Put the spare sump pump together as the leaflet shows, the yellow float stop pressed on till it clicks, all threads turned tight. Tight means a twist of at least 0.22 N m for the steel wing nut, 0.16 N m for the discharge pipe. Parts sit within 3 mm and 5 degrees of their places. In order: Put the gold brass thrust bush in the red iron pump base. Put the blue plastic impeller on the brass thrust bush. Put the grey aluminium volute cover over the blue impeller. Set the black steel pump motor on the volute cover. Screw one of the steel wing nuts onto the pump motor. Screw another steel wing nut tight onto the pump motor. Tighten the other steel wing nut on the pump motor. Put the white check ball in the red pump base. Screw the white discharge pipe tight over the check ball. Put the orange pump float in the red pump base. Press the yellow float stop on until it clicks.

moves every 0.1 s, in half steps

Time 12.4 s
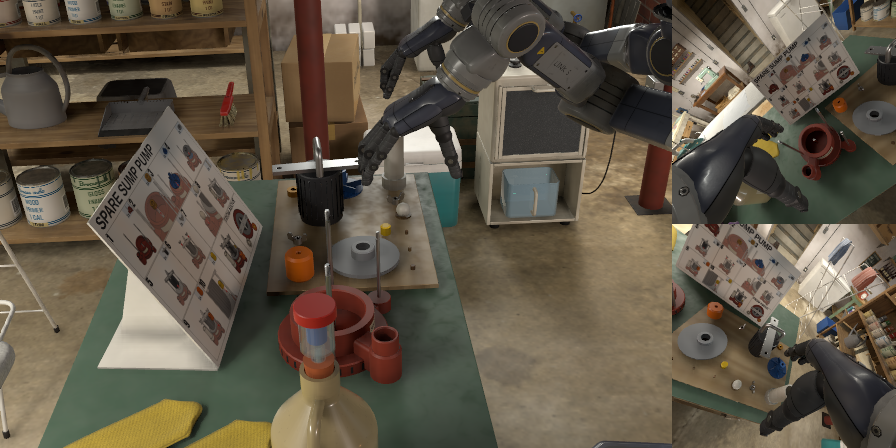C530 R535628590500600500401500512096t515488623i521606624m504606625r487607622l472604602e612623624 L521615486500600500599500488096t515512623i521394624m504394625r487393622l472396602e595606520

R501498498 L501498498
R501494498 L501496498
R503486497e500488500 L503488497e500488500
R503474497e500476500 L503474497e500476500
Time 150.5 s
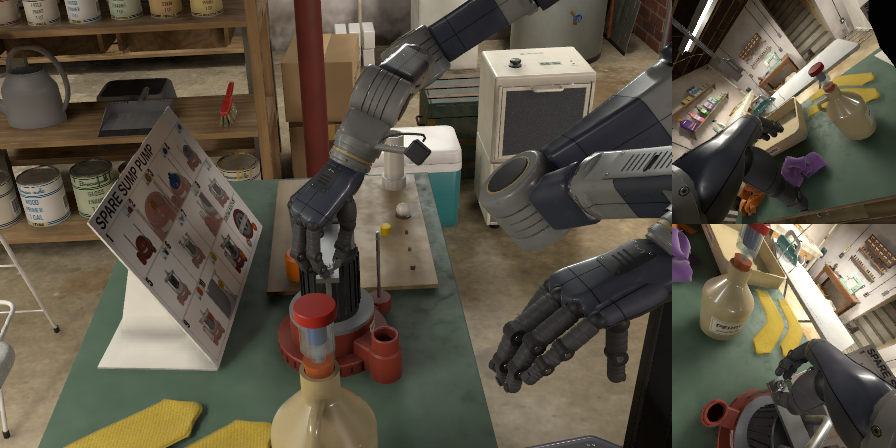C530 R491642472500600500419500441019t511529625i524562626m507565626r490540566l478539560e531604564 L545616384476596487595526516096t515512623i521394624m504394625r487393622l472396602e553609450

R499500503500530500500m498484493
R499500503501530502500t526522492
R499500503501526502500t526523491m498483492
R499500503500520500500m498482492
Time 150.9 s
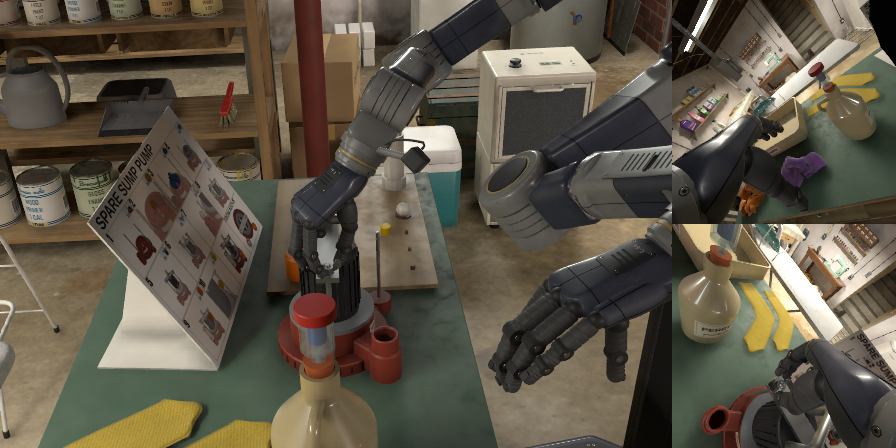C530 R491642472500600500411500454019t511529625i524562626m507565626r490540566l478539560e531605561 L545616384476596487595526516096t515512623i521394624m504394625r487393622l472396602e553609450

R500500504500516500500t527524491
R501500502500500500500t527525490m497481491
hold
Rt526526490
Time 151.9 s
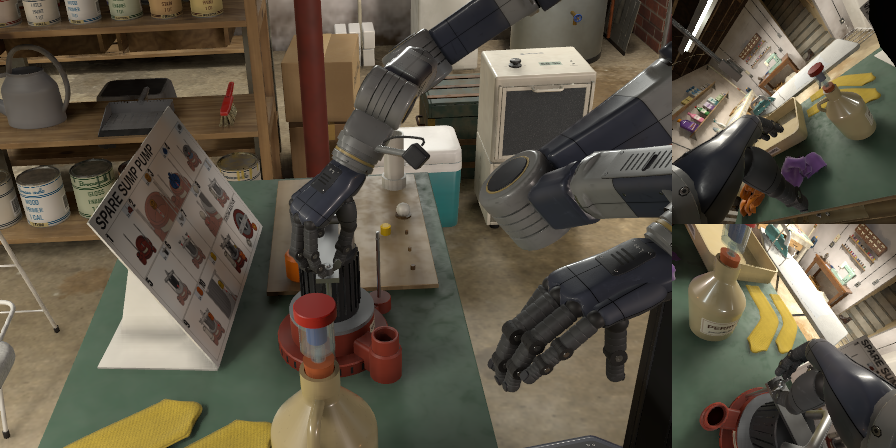C530 R491642472500600500417500444018t515530625i524562626m508564626r490540566l478539560e531605563 L545616385476596487595526516096t515512623i521394624m504394625r487393622l472396602e553609450

R502500504500452500500t523525489i500502500m497481490e493486528
R503498501500446500500t520520490i500506500m497485491
R501498502498444501500t518519490m499486491
R503496501497444499500t515516491m499488492
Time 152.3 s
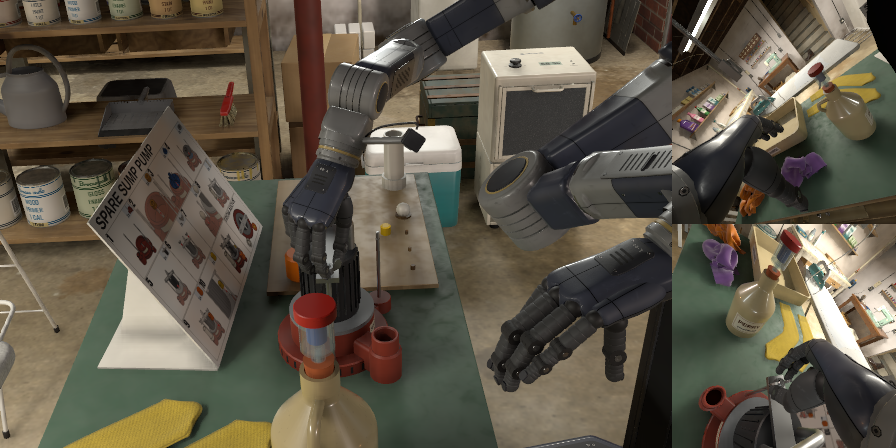C530 R491643473500600501448500415016t523533623i524566626m504562624r490540566l478539560e530602569 L545616385476596487595526516096t515512623i521394624m504394625r487393622l472396602e553609450

R505494502498446501500t513514492m500490493
R506492499498444501500t509511495m500492495
R506490499500444500500t505508497m500494497
R506492499500462500500t501505499m500496498
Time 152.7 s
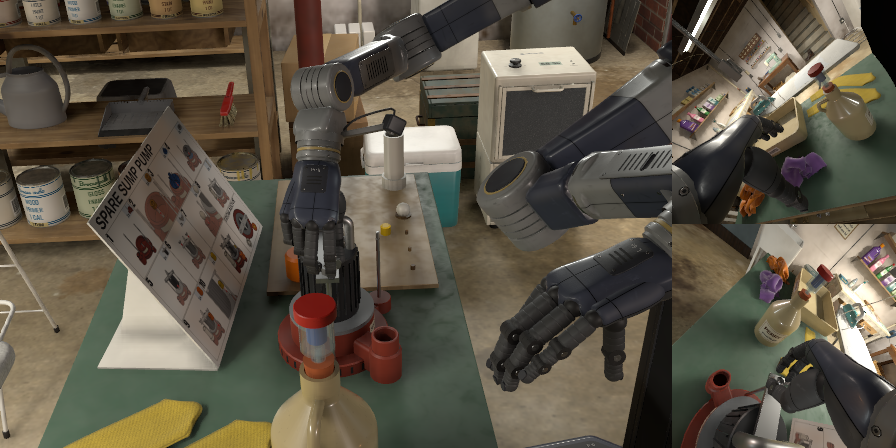C530 R491642473500600500488500401010t531537621i524568626m503558620r490540566l478539560e528599567 L545616385476596487595526516096t515512623i521394624m504394625r487393622l472396602e553609450

Rt499501500m501500500
Rt497498501m501502501
Rt496496501m501505502
Rt494495502m501508504
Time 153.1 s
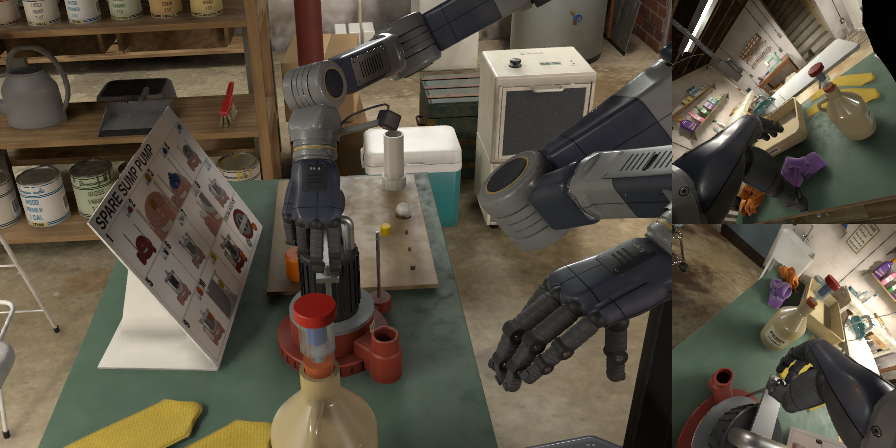C530 R491642473500600500494500400013t528535622i524568626m504559621r490540566l478539560e528598567 L545616385476596487595526516096t515512623i521394624m504394625r487393622l472396602e553609450

R503500501500500500500t490493503m502508504
Rt489493502m502506503
R502492504t492494501
R502472504e492484502
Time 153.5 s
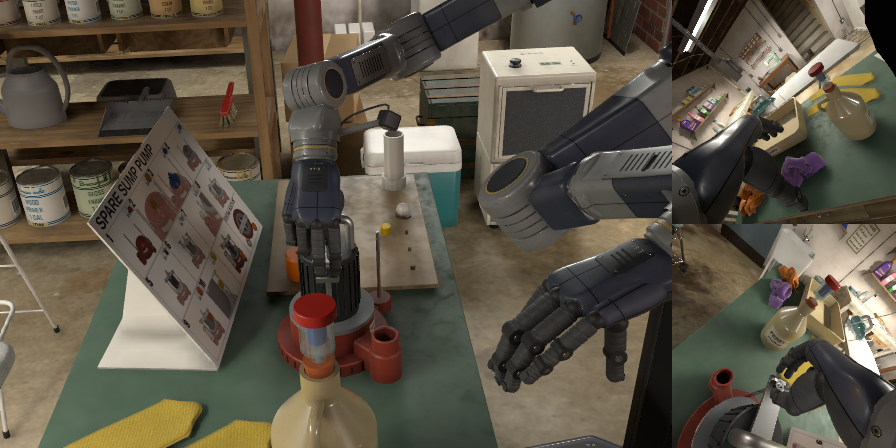C530 R491641473500600500495500400025t517528624i524568626m506567625r490540566l478539560e527598567 L545616385476596487595526516096t515512623i521394624m504394625r487393622l472396602e553609450

R502448504t498498500e486472503
R504424503e480462501
R507414514t499494500i500506500m500506500
R514426542500498500500t500492500i500508500m500508500
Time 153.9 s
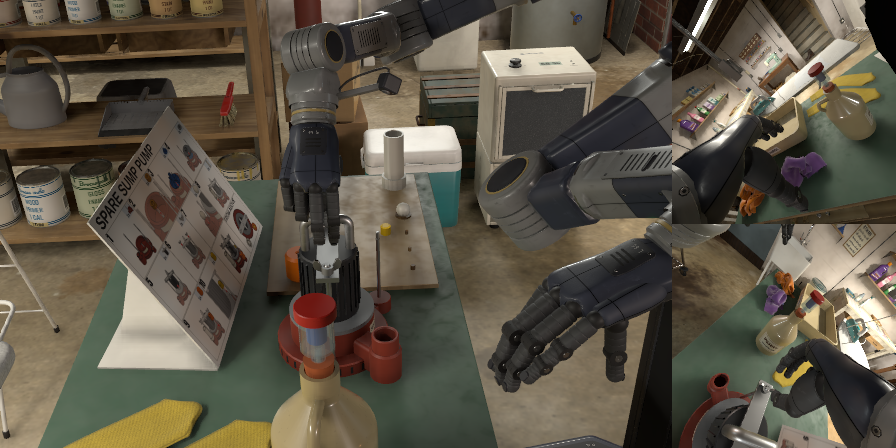C530 R492627474499600500494500400029t515525624i524569626m506569625r490540566l478539560e524591568 L545616385476596487595526516096t515512623i521394624m504394625r487393622l472396602e553609450

R523452571499494498500
R528486591499488498500
R532514598502486499500t500499500e538522573
R532530598502486499500e546526571
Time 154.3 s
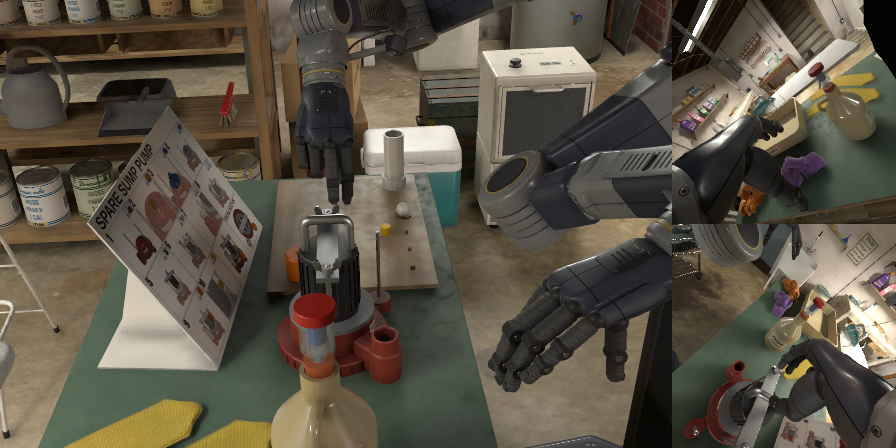C530 R497622492499600500501500400042t515518624i524575626m506575625r490540566l478539560e530594583 L545616385476596487595526516096t515512623i521394624m504394625r487393622l472396602e553609450

R531536596502488499500e554532565
R530538594500488500500e560534560
R532538593499488498500e563530556
R532538593501488497500
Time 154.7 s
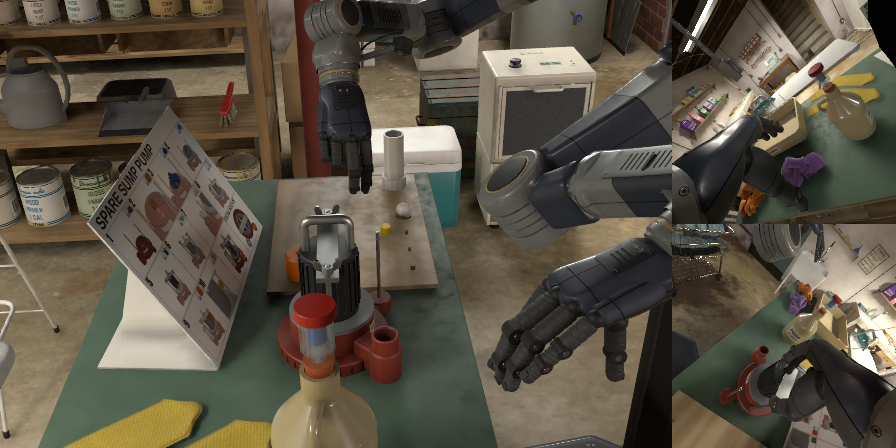C530 R504630513500600499510499401042t515518624i524576626m506575625r490540566l478539560e543601597 L545616385476596487595526516096t515512623i521394624m504394625r487393622l472396602e553609450

R530538594502488499500
R532538593502488499500
R531538592502490499500
R529538592502490499500e565510533
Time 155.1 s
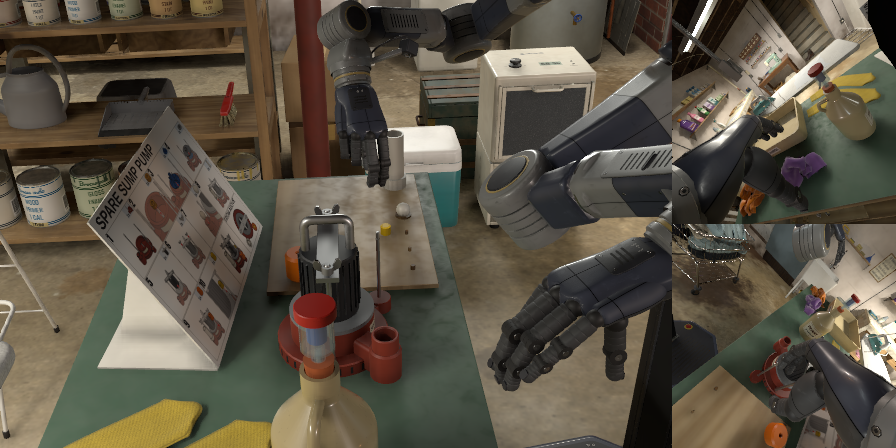C530 R510639533500600500519500402042t515518624i524576626m506575625r490540566l478539560e559607605 L545615385476596487595526516096t515512623i521394624m504394625r487393622l472396602e553609450

R530538594502488499500e561504530
R530536594500488500500e559504525
R531536592500488500500e557504521
R531538592502490499500e551500518
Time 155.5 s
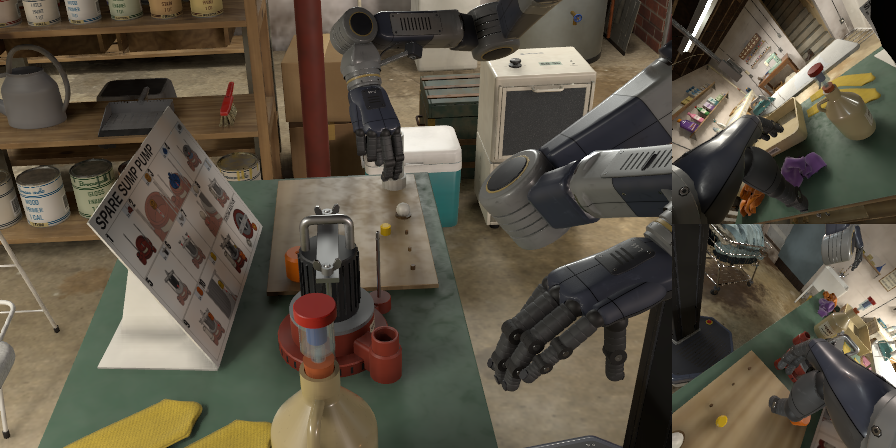C530 R517647554499600499527500404042t515518624i524576626m506575625r490540566l478539560e574608611 L545616385476596487595526516096t515512623i521394624m504394625r487393622l472396602e553609450

R531538592502488499500e545496516
R530540590502488499500
R529546588502488499500
R527554583500488500500
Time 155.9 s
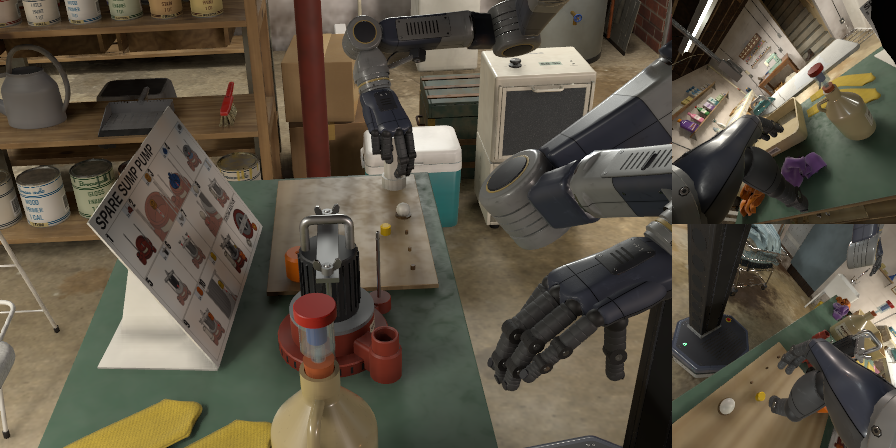C530 R523657574500600500535500406042t515518624i524576626m506575625r490540566l478539560e584608614 L545615385476596487595526516096t515512623i521394624m504394625r487393622l472396602e553609450

R522562569500492500500
R516574546502496499500e507506497
R510576522e498510492
R505560506
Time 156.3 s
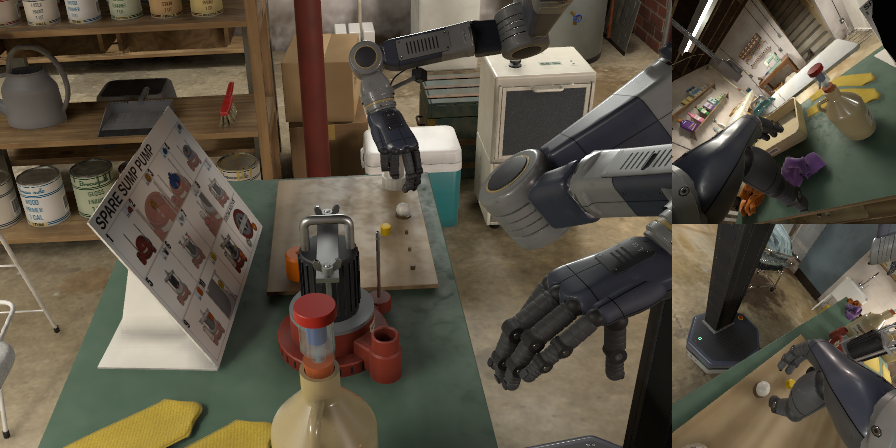C530 R526672585500600500539500408042t515518624i524576626m506575625r490540566l478539560e586609613 L545615385476596487595526516096t515512623i521394624m504394625r487393622l472396602e553609450

R502536499
R502516499
hold
hold
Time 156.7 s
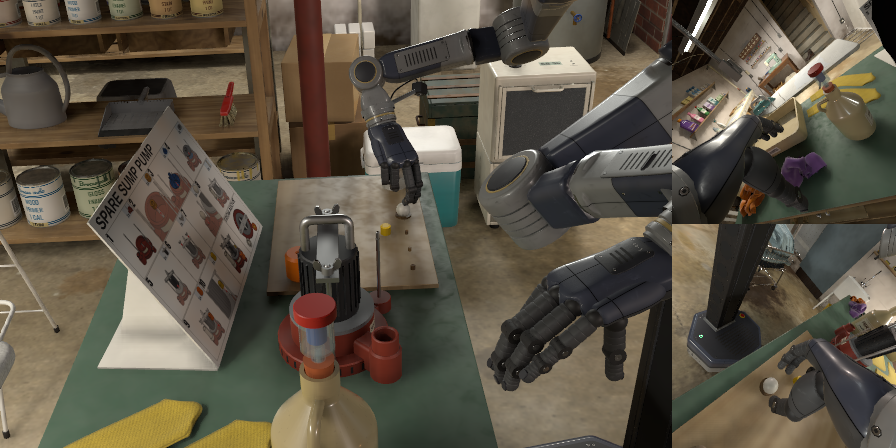C530 R526678585500600500539500408042t515518624i524576626m506575625r490540566l478539560e586611611 L545615385476596487595526516096t515512623i521394624m504394625r487393622l472396602e553609450

hold
hold
hold
R501498497
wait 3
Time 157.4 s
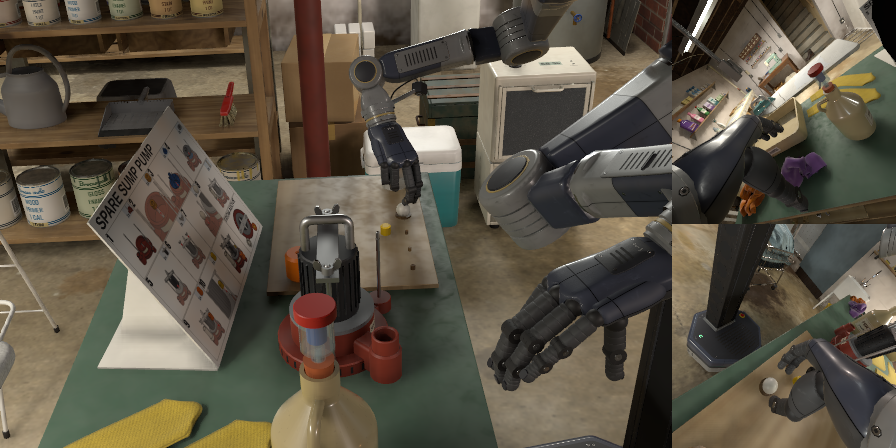C530 R526677585500600500539500408042t515518624i524576626m506575625r490540566l478539560e586611611 L545615385476596487595526516096t515512623i521394624m504394625r487393622l472396602e553609450

R503516496
R502534495
R502540495
R501534497
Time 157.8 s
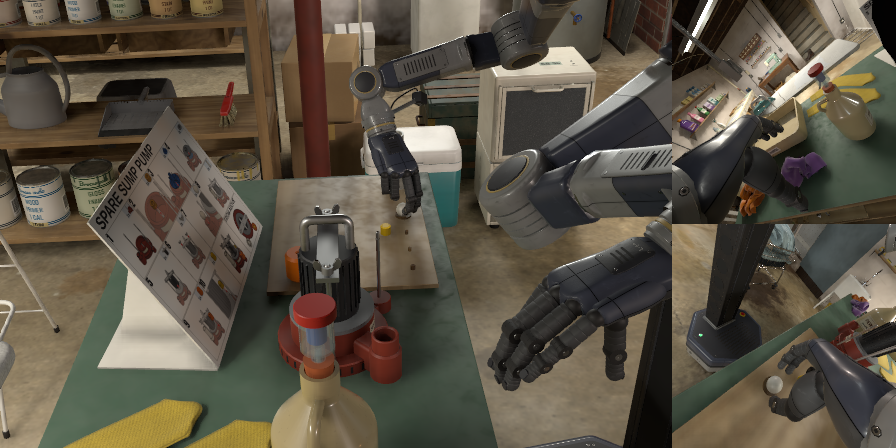C530 R526683584500600500539500408042t515518624i524576626m506575625r490540566l478539560e585613610 L545615385476596487595526516096t515512623i521394624m504394625r487393622l472396602e553609450

R502518499
R503504501
hold
hold
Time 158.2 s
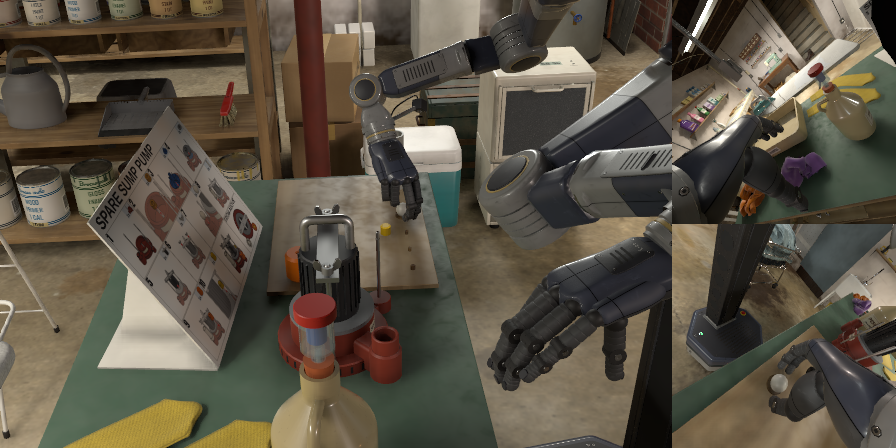C530 R526686584500600500539500408042t515518624i524576626m506575625r490540566l478539560e584613609 L545615385476596487595526516096t515512623i521394624m504394625r487393622l472396602e553609450

Rt500504500i500495500m500496500
Rt500505500i500494500m500495500
Rt500505500i500494500m500495500
Rt500504500i500494500m500495500
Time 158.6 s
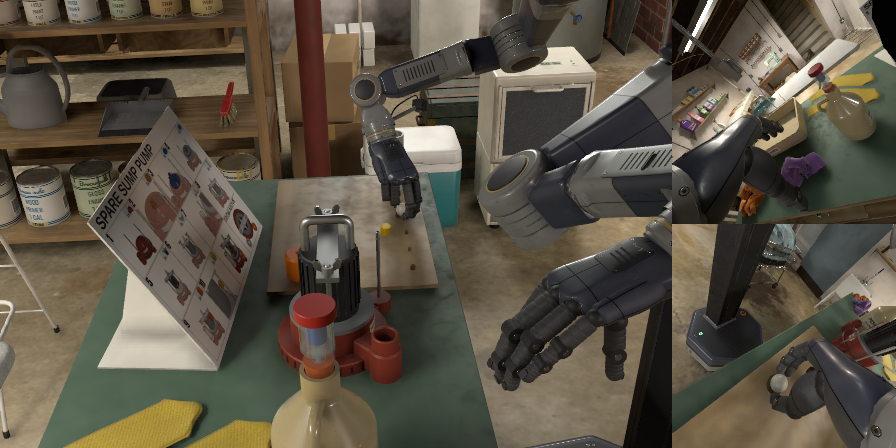C530 R526686584500600500539500408032t515523624i524569626m506570625r490540566l478539560e584613609 L545615385476596487595526516096t515512623i521394624m504394625r487393622l472396602e553609450

Rt500504500i500494500m500495500
Rt500504500i500494500m500495500
Rt500504500i500494500m500495500
Rt500499500i500499500m500495500
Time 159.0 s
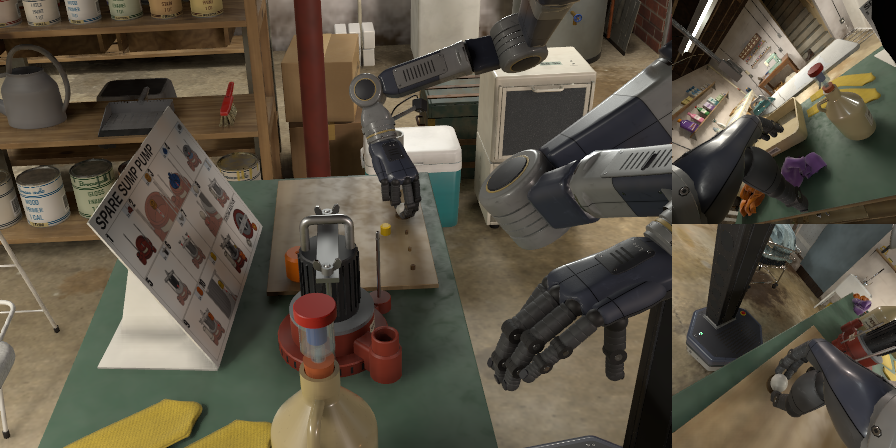C530 R526686584500600500539500408023t515526625i524564626m506564625r490540566l478539560e584613609 L545615385476596487595526516096t515512623i521394624m504394625r487393622l472396602e553609450

Rm500495500
Rm500495500
Rt500506499i499495499m500499499
Rt500510498i499494498m500499498r500500498l501500498
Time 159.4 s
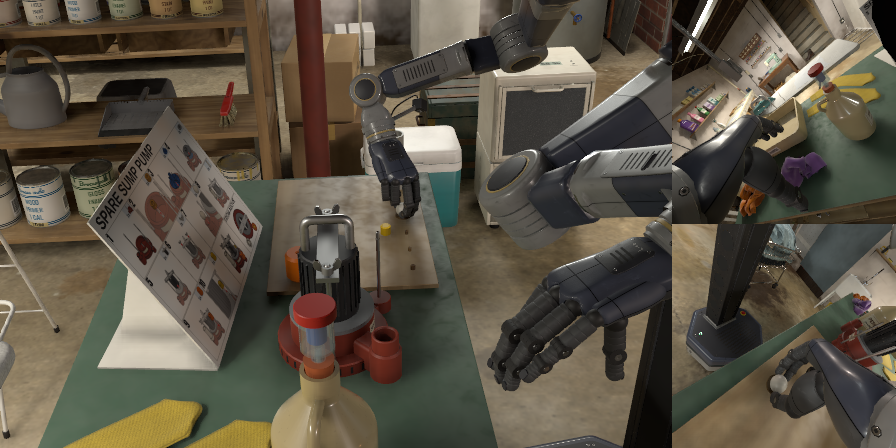C530 R526686584500600500539500408023t515525624i524563626m506562626r490540566l478539560e584613609 L545615385476596487595526516096t515512623i521394624m504394625r487393622l472396602e553609450

Rt500508499i500495499m500500499r500500497
Rm500498499l501500497
Rt502507499i499496499r500500497
Ri499495499r500500497l500500498
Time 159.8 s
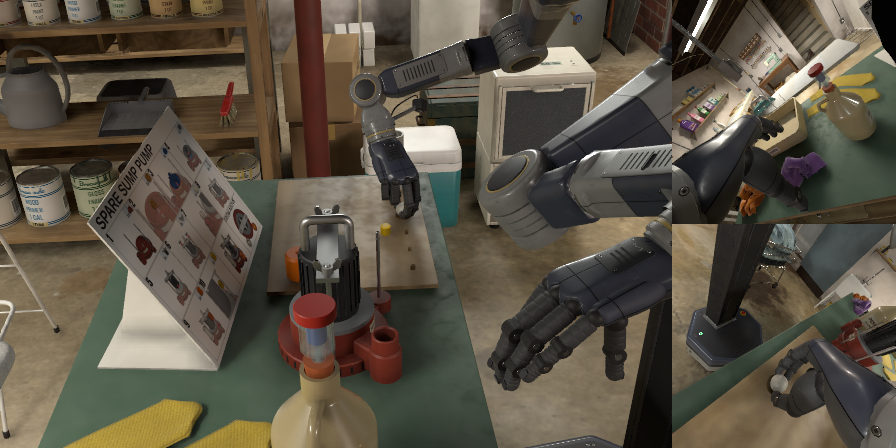C530 R526686584500600500539500408022t515526625i524563626m506562625r490540562l479539556e584613609 L545615385476596487595526516096t515512623i521394624m504394625r487393622l472396602e553609450

Rl500500498
R502496499
R502478499r500501498l500501498
R502454499
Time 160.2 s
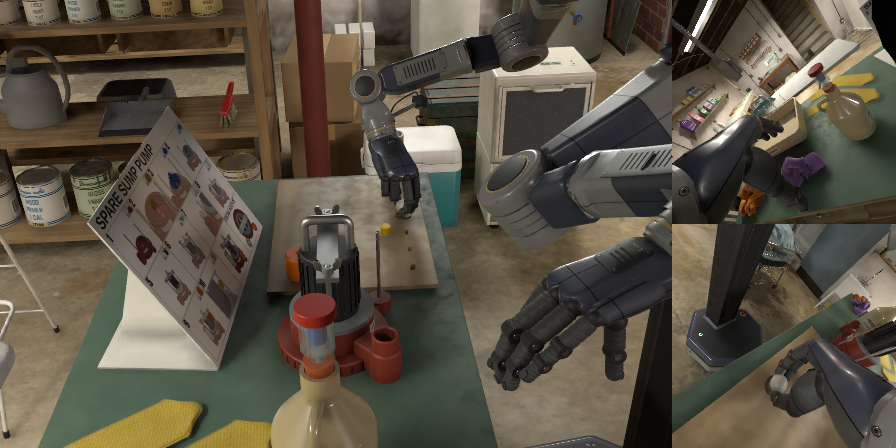C530 R526683584500600500539500408022t515526625i524563626m506562625r491540560l479540554e585613609 L545615385476596487595526516096t515512623i521394624m504394625r487393622l472396602e553609450

R502428499e508478521
R501410493498500501500e507474523
R499406474t501508498r499501499e502480517
R494414452500504500500t501509498l500501499e494488510
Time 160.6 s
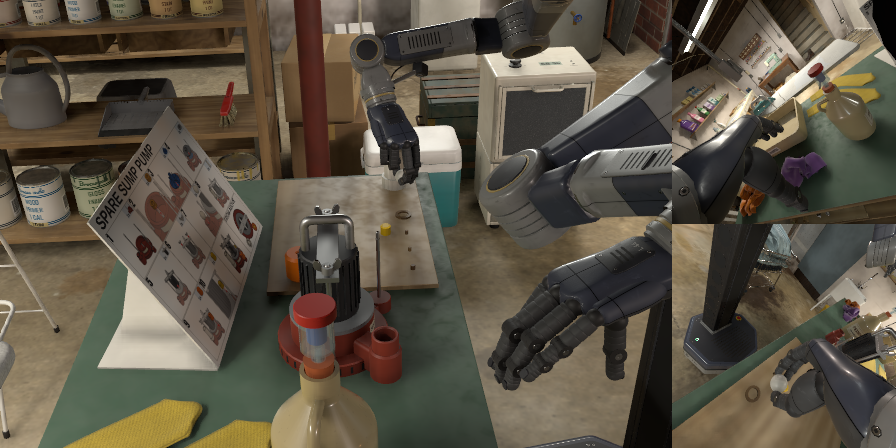C530 R526664580499600500539500408022t515526624i524563626m506562625r490541559l479540554e587609613 L545615385476596487595526516096t515512623i521394624m504394625r487393622l472396602e553609450

R494434441500516500500i499494498m500497499r499501499
R495454438500530500500t501510498r500501498l500501498
R494466432500536500500
R491470422498536501500t501507499i499495499m500498500
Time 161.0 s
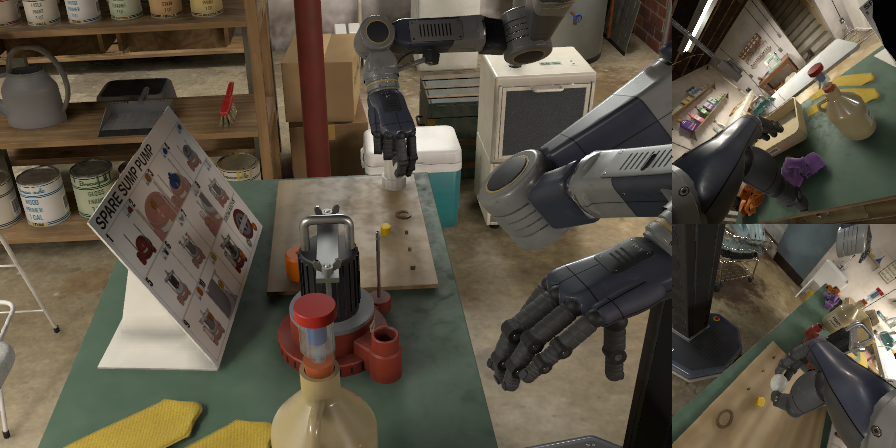C530 R524654566500600500518500402021t515526624i525563626m506562625r490542557l478542552e588611612 L545615385476596487595526516096t515512623i521394624m504394625r487393622l472396602e553609450

R489472414498538501500r500500501l501500500e497522479
R489472408500538500500m500498499l501499501
R489472403500536500500
R490474401498536501500t501508498i498494498m500497499
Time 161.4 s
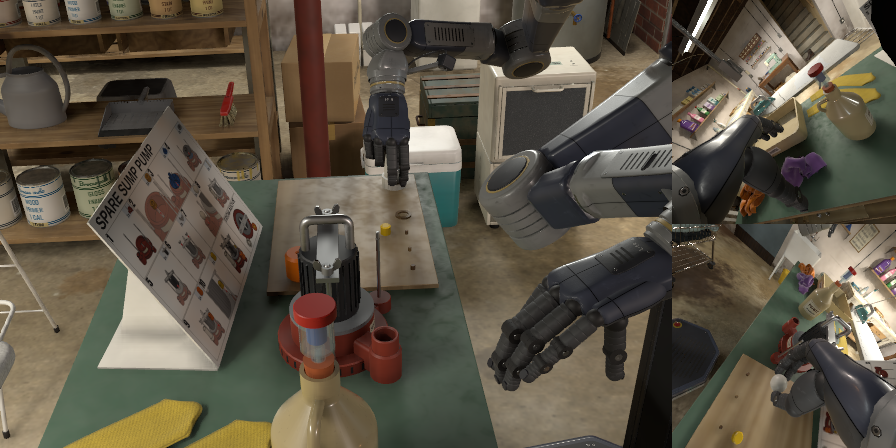C530 R521648545500600500490500400022t515526625i524563626m506562625r490542558l479541552e586616607 L545615385476596487595526516096t515512623i521394624m504394625r487393622l472396602e553609450

R490474401498538501500m500498499
R489472403500538500500i499494498
R489472403500538500500t501510498m500497499r500500499
R489474403498538501500r500501499l500501499
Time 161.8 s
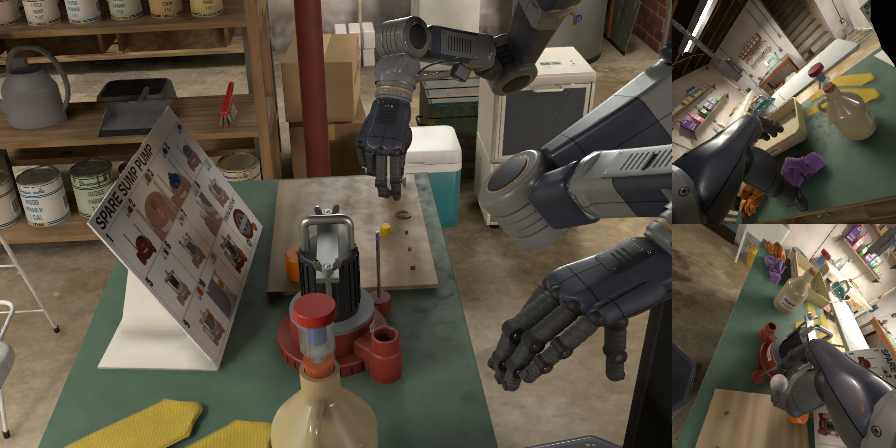C530 R518643524500600500463500407021t515526624i524563626m506562625r490542558l479541552e577620599 L545615385476596487595526516096t515512623i521394624m504394625r487393622l472396602e553609450

R489474403498538501500r500501498
R488474401498538501500t502510498l500501499
R488474401500538500500
R489476403500538500500
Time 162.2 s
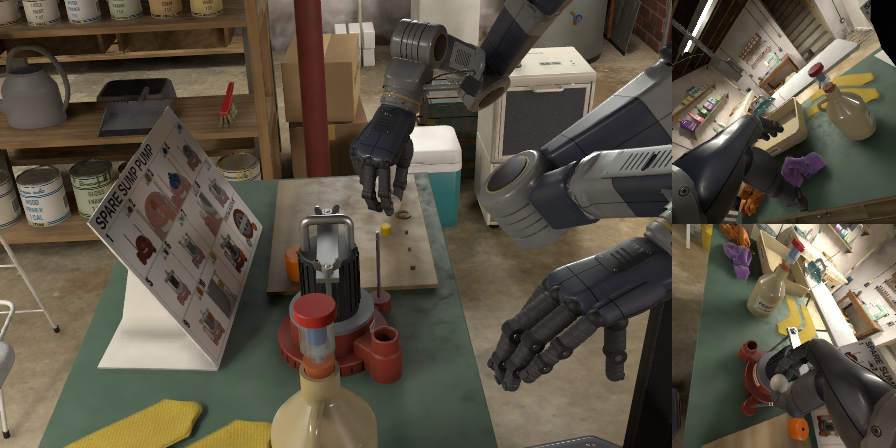C530 R515637502501600500438500421021t515526624i524563626m506562625r490543556l478542551e562622587 L545616385476596487595526516096t515512623i521394624m504394625r487393622l472396602e553609450

R489478410499538503500
R489484414499538503500e429480428
R491492422500538500500
R493502430500536500500
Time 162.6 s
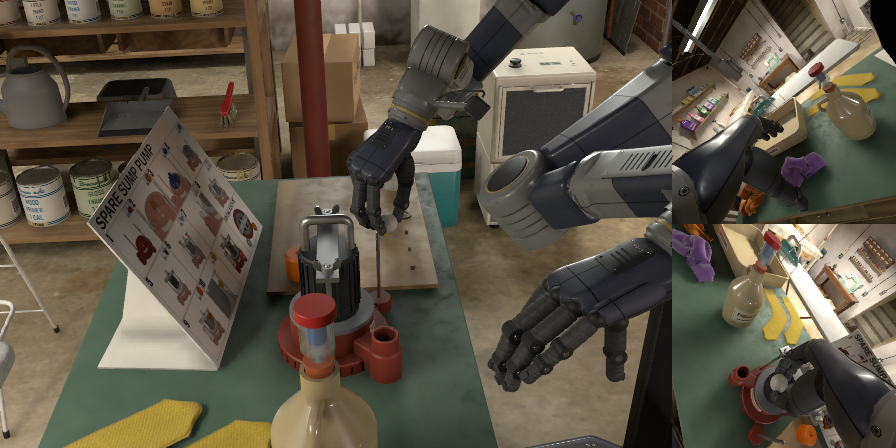C530 R512634484500600500419500442021t515526624i524563626m506562625r490543556l478542551e546618571 L545616385476596487595526516096t515512623i521394624m504394625r487393622l472396602e553609450

R493522435498528501500t501508498m500498499
R493544439499518503500t501507498r500500501
R495572458t501508498l500499501
R498594479500502500500t501509498e526520499
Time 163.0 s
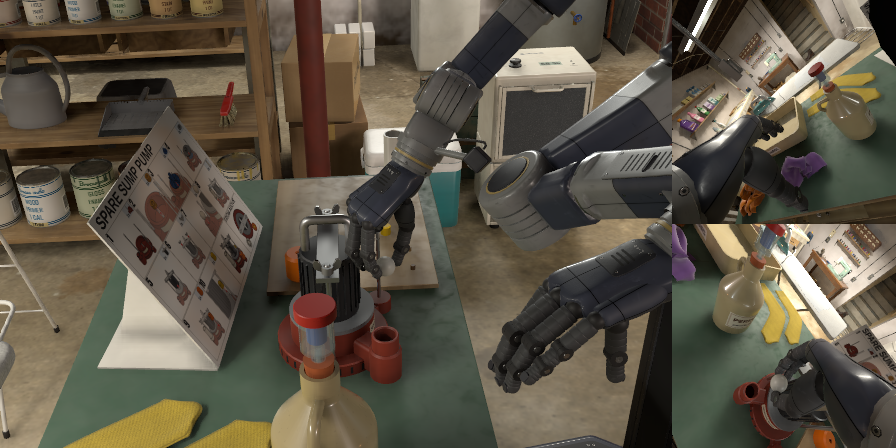C530 R510647472500600500413500451021t515526624i524563626m506562625r490543557l478541552e544619560 L545616384476596487595526516096t515512623i521394624m504394625r487393622l472396602e553609450

R502600495t501510498e532524511
R502594504m500497499r500500499l500501499e533524513
R503574505i498493498
R504548503
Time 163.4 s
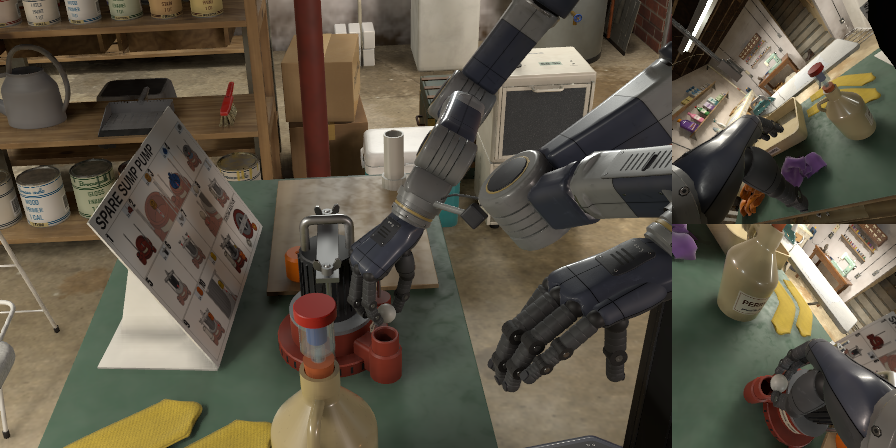C530 R510665472500600500413500451021t515526624i524563626m506562625r490543556l478542551e550623561 L545616385476596487595526516096t515512623i521394624m504394625r487393622l472396602e553609450

R501524502t502508498i499494498m500498499
Rt502507499m500499500r500500501l501499501
hold
Rt501507499i499495499
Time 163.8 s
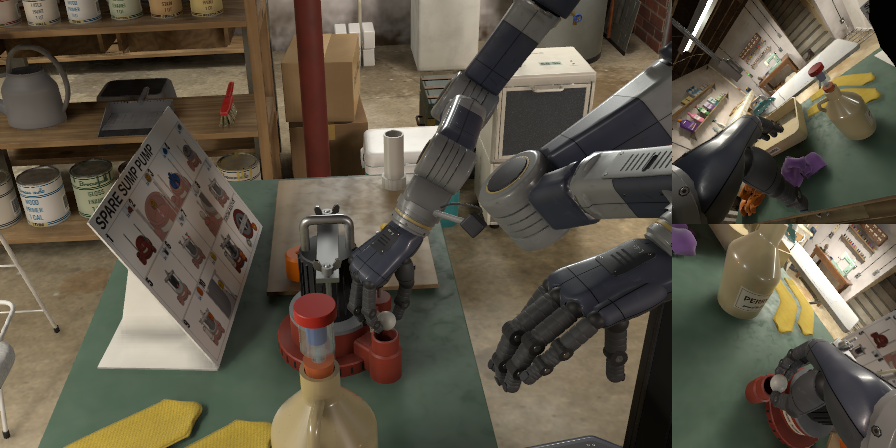C530 R510667472500600500413500451022t515525624i524563626m506562625r490543557l478541552e552624562 L545616384476596487595526516096t515512623i521394624m504394625r487393622l472396602e553609450

Rr500499501l500500501
hold
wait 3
R502498504
hold
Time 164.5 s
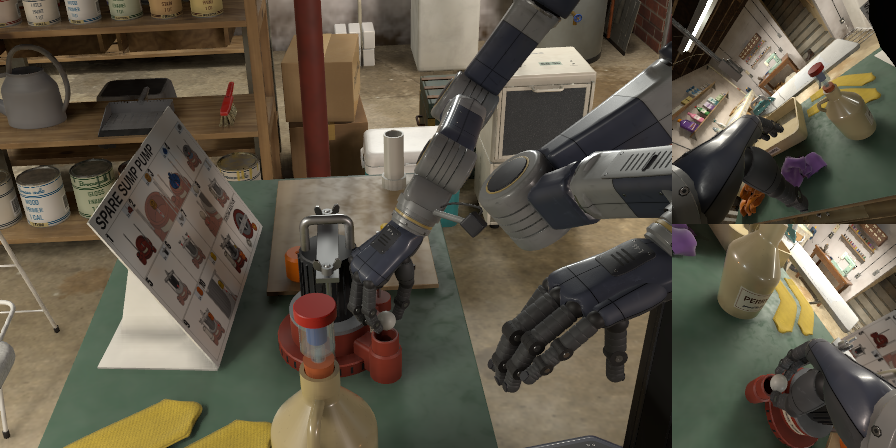C530 R510667472500600500413500451022t515526625i524563626m506562626r490542558l478541553e552624562 L545616384476596487595526516096t515512623i521394624m504394625r487393622l472396602e553609450

hold
hold
R503502501
R501506502
R500510500
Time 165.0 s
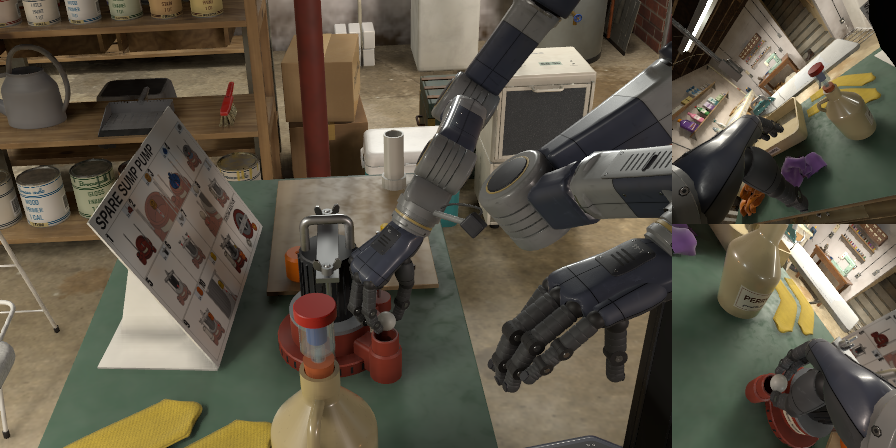C530 R510667472500600500413500451022t515526625i524563626m506562626r490542558l478541553e552624562 L545616385476596487595526516096t515512623i521394624m504394625r487393622l472396602e553609450

R498510501
R500510500
R501510502
R503510501
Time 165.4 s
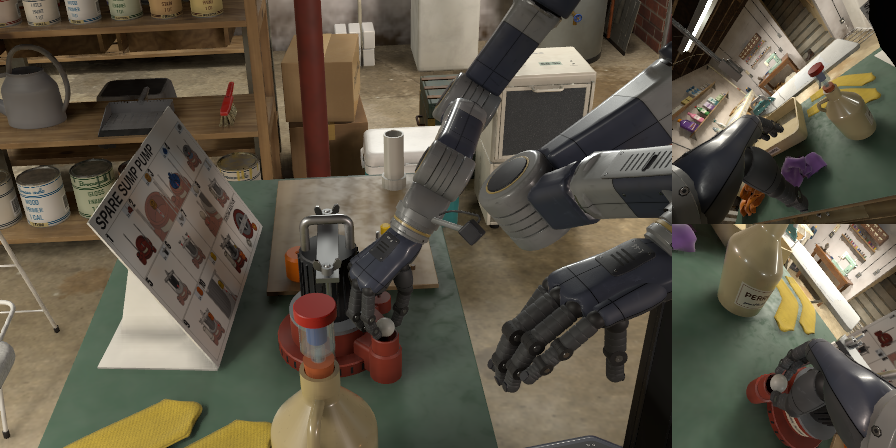C530 R510670472500600500413500451022t515526625i524563626m506562626r490542558l478541553e553625561 L545616385476596487595526516096t515512623i521394624m504394625r487393622l472396602e553609450

R502506504
hold
R503500501
R503500501
Rt500506499
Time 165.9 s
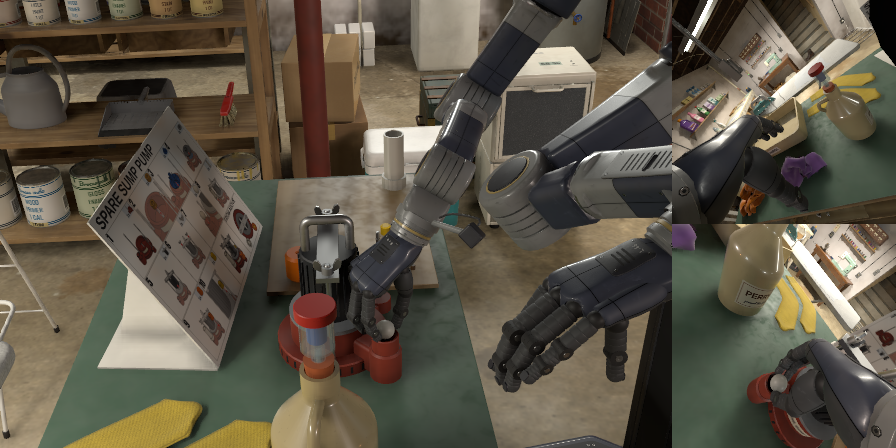C530 R510671472500600500413500451022t515526625i524563626m506562625r490542558l478541553e553625561 L545616385476596487595526516096t515512623i521394624m504394625r487393622l472396602e553609450

Rt500503500i500498500m500499500
R503502501t500499500i500501500m500501500
Rt500498500i500502500m500502500
Rt500497499i500503499m500504500
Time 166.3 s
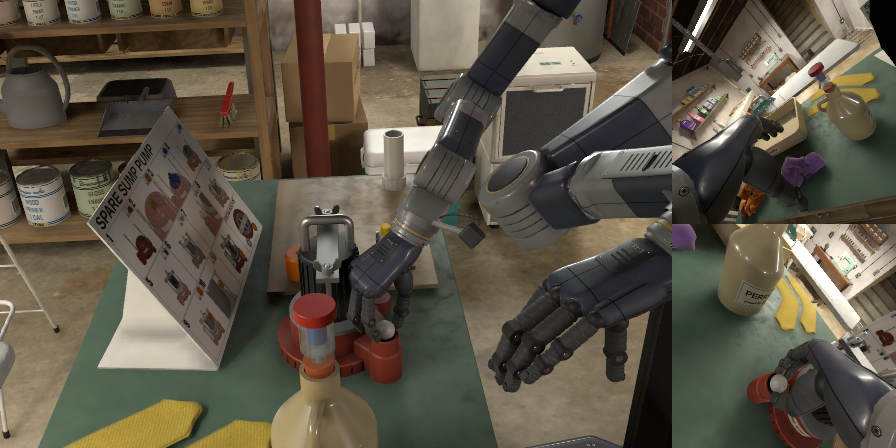C530 R510671472500600500413500451024t515524625i524564626m506562625r490542558l478541553e553625561 L545616385476596487595526516096t515512623i521394624m504394625r487393622l472396602e553609450

Rt500497500i500505500m500505501
Rt500497500i500508500m500509501r500500502l500500502
R501500502t501500500i500506500m500510501r500499504
Rt500501500i499502500m501511501l501498503
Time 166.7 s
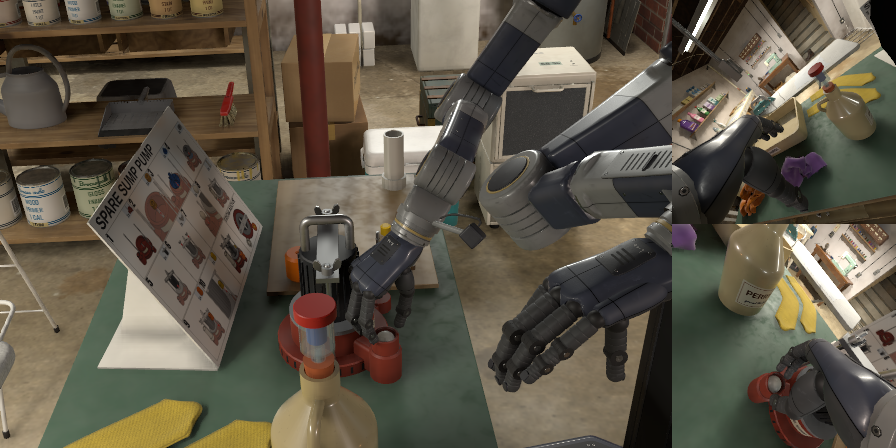C530 R510671472500600500413500451034t515521625i524571626m506569625r490541560l478541554e553625562 L545616385476596487595526516096t515512623i521394624m504394625r487393622l472396602e553609450

Rm500504501r500500504l501498503
Rt500501500m500499500l500500503
R501484502m500497500r500500502l500500502
R503462501r500500502l500500502
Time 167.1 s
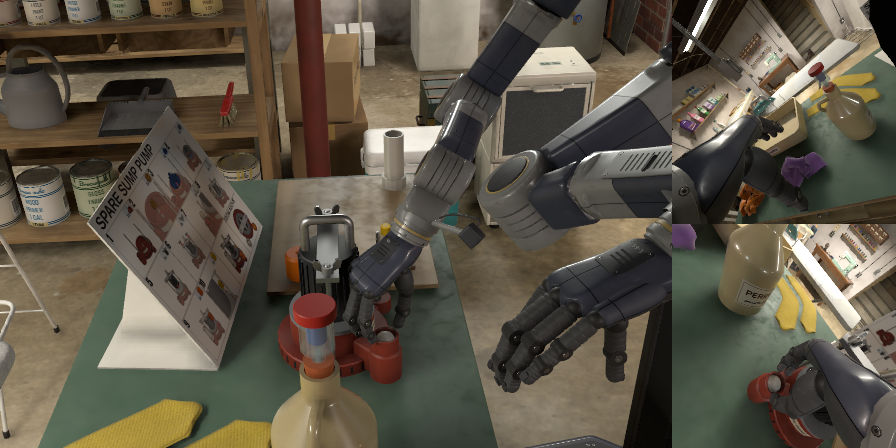C530 R510670472500600500413500451034t515522624i523571626m506572626r490541564l478540558e553625562 L545616385476596487595526516096t515512623i521394624m504394625r487393622l472396602e553609450

R503434501l501499502e475484499
R501410502r500499501e464476495
R499396503r500499501e458472491
R502390504e456468488
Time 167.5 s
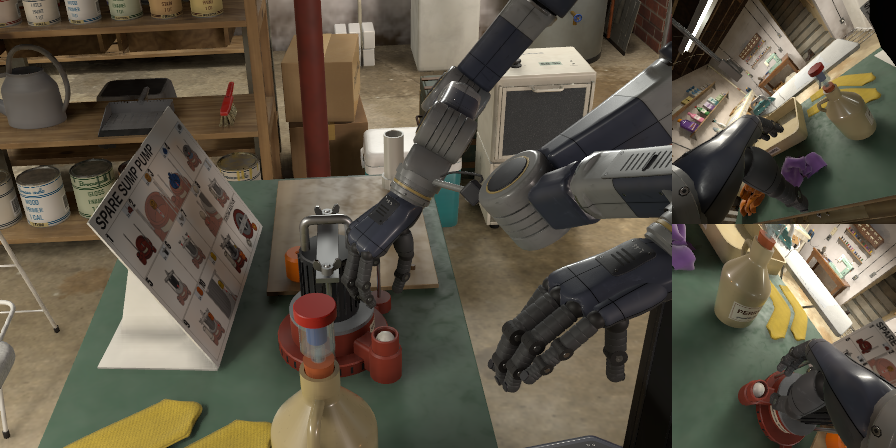C530 R510652472500600500413500451033t515522624i523571626m506571626r490540566l479539559e547621561 L545616385476596487595526516096t515512623i521394624m504394625r487393622l472396602e553609450

R504392518e462468494
R505398538e470472508
R506420564500492500500t500491500i500509500m500509500e489486537
R510446584500476500500t500487500i500513500m500513500
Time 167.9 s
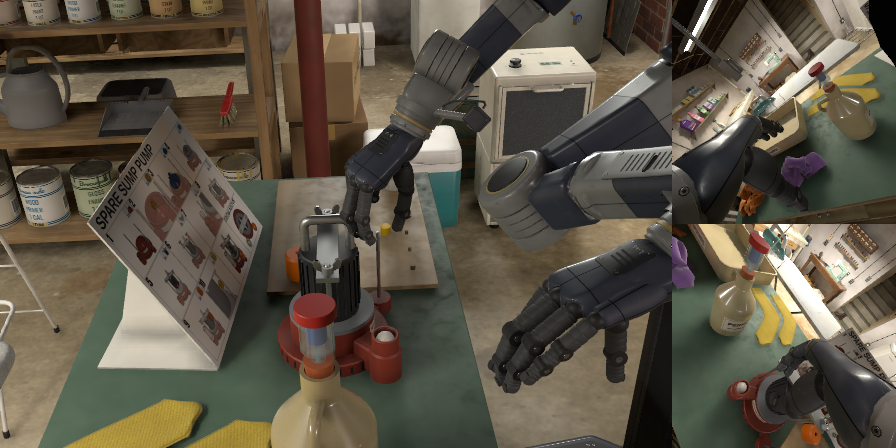C530 R510631479499600500414499449036t515521624i523573626m506573626r490540566l479539560e541616563 L545616384476596487595526516096t515512623i521394624m504394625r487393622l472396602e553609450

R511474601502468499500
R511496610502468499500
R510510613499470498500e582526587
R512516612499472498500e591522578
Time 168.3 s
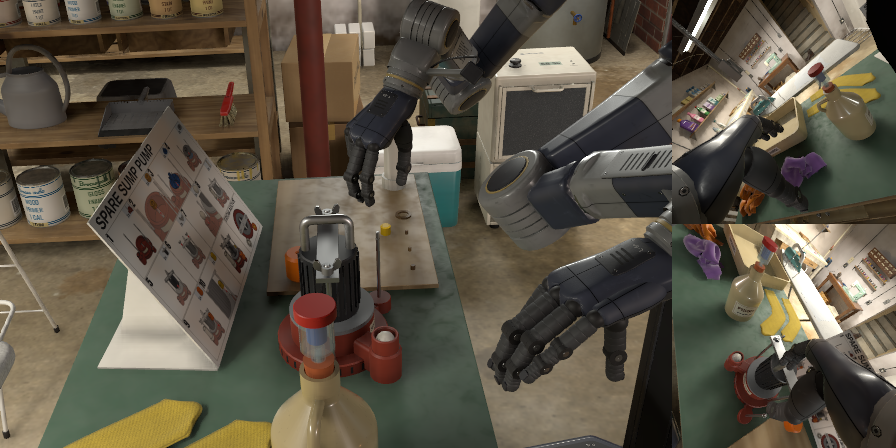C530 R513629502500600500428499431059t515510624i523584626m506584626r490540566l479539560e554620582 L545616385476596487595526516096t515512623i521394624m504394625r487393622l472396602e553609450

R513516609500472500500
R512518607500472500500
R512518607502474499500
R511518610502474499500
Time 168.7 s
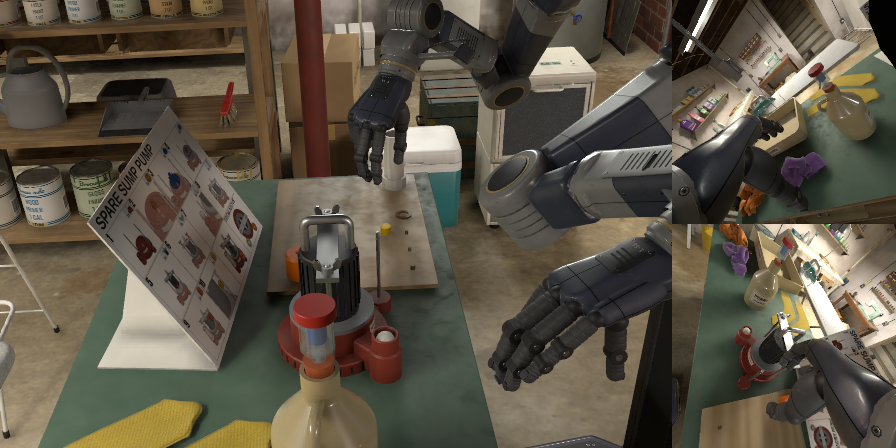C530 R515632526499600499443499418059t515510624i523584626m506584626r490540566l479539560e575624593 L545615385476596487595526516096t515512623i521394624m504394625r487393622l472396602e553609450

R511520610501472497500e559490536
R511520610501472497500
R512518612502472499500
R511518610500474500500
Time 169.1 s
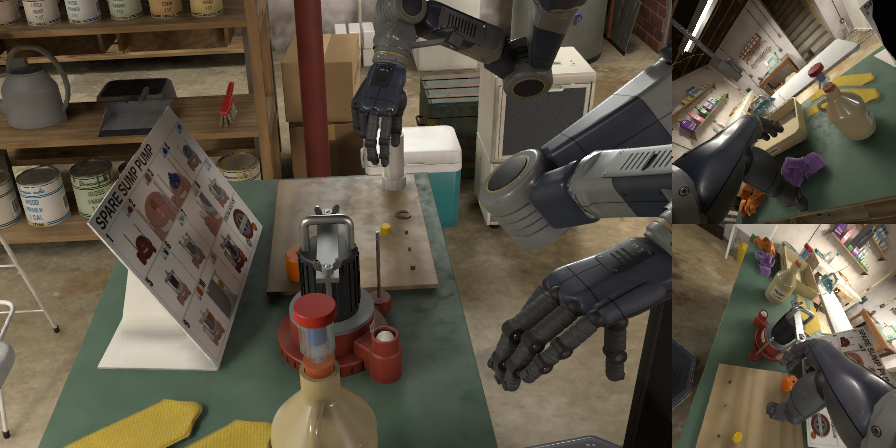C530 R517636550500600500462499408059t515510624i523584626m506584626r490540566l479539560e587622599 L545616385476596487595526516096t515512623i521394624m504394625r487393622l472396602e553609450

R512518607500474500500
R513518609502472499500
R513518609502472499500e507466541
R510516608502472499500
